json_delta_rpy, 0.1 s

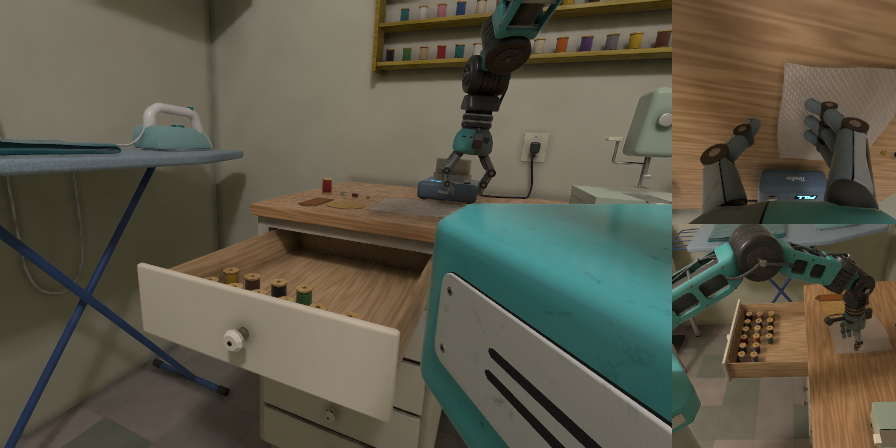R 645 -160 848, 8 1 -100, 41 91 5, 46, tips 0 -33 122, 19 28 123, 0 28 123, -19 28 123. Camera -28 276 936, 95 -21 -24, -21 -98 4

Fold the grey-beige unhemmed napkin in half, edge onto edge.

{"arm": {"position": {"x": 16.6, "y": 0.3, "z": -9.8}, "rotation": {"roll": -0.2, "pitch": -0.2, "yaw": -1.9}, "grip": 0.30, "thumb": {"thumb_x": 0.0, "thumb_y": 11.7, "thumb_z": -2.0}, "index": {"index_x": 0.0, "index_y": -5.8, "index_z": -1.0}, "middle": {"middle_x": 0.0, "middle_y": -5.8, "middle_z": -1.0}, "ring": {"ring_x": 0.0, "ring_y": -5.8, "ring_z": -1.0}}}
